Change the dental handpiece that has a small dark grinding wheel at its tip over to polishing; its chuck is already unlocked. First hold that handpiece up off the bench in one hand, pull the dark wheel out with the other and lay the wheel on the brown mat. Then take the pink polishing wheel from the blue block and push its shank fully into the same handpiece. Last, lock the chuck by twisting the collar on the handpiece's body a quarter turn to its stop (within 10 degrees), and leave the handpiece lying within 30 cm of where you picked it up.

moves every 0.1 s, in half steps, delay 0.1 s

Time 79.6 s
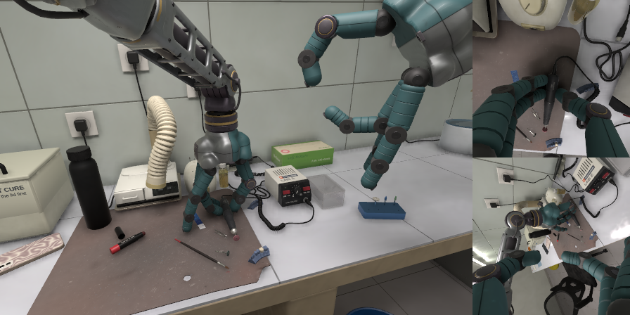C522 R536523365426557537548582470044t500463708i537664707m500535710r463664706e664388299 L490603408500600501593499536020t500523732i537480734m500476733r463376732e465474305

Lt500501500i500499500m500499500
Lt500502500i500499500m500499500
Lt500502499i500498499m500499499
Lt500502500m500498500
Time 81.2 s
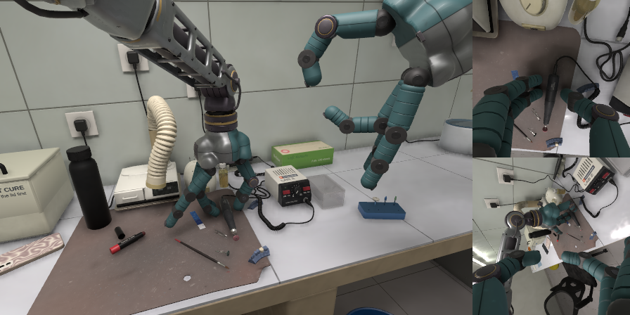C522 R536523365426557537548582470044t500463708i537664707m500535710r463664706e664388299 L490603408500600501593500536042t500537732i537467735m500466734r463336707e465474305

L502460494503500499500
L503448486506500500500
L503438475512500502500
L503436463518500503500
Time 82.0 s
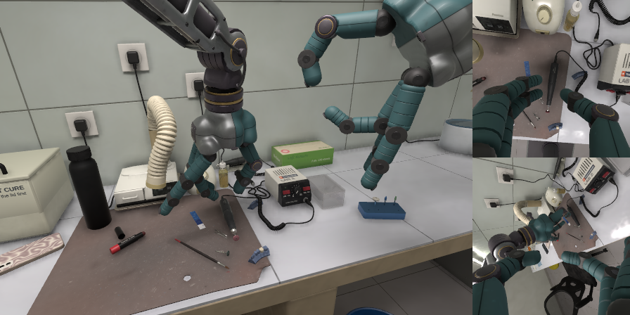C522 R536523365426557536548582470044t500463708i537664707m500535710r463664706e665389299 L491583397496597522593496536042t500537732i537467735m500466734r463336707e449448293

R501496498 L507442436526502503500
L507452447521502501500
L504468465513500500500
L503480480506500500500
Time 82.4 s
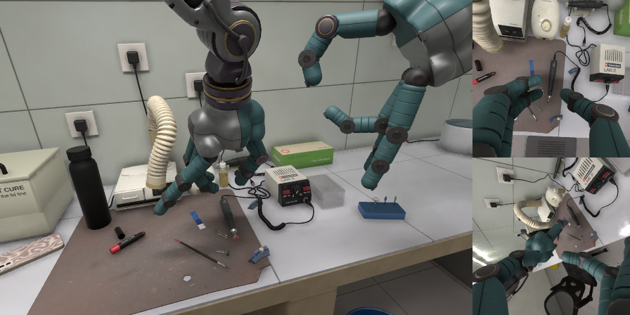C522 R536523365426557536548582470044t500463708i537664707m500535710r463664706e665389299 L493572386494591541594491534042t500536732i537467735m500466734r463336707e442429280

L501492492
hold
hold
hold
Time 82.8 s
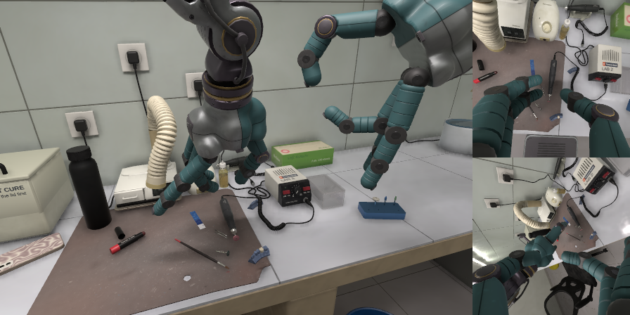C522 R536523365426557536548582470044t500463708i537664707m500535710r463664706e665389299 L493571385494591542594491534042t500536732i537467735m500466734r463336707e441427278

hold
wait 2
L503496499
hold
hold
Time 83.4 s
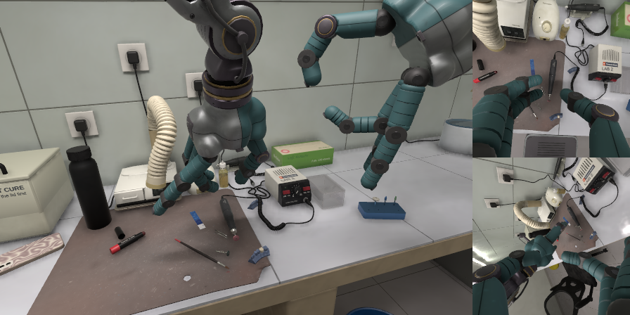C522 R536523365426557537548582470044t500463708i537664707m500535710r463664706e664389299 L493571385494591542594491534042t500536732i537467735m500466735r463336707e441427278

hold
hold
hold
hold
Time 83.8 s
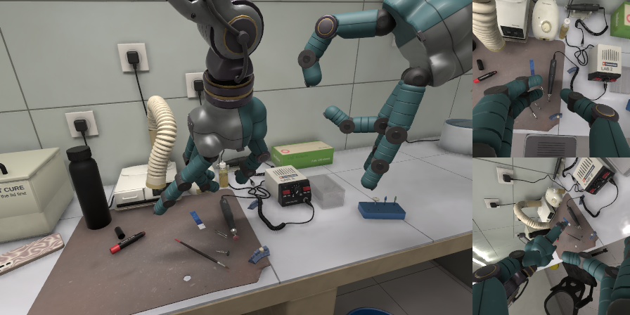C522 R536523365426557537548582470044t500463708i537664707m500535710r463664706e664389299 L493571385494591542594491534042t500536732i537467735m500466735r463336707e441427278

hold
hold
hold
hold
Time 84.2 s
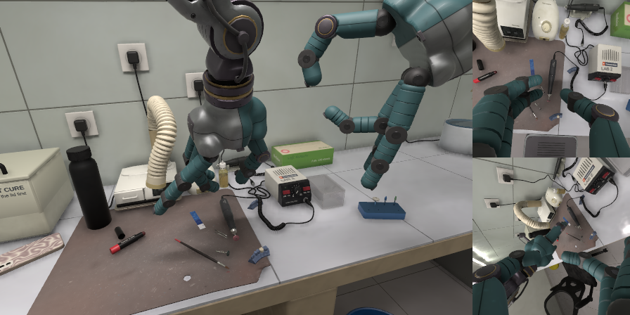C522 R536523365426557537548582470044t500463708i537664707m500535710r463664706e664389299 L493571385494591542594491534042t500536732i537467735m500466735r463336707e441427278

done
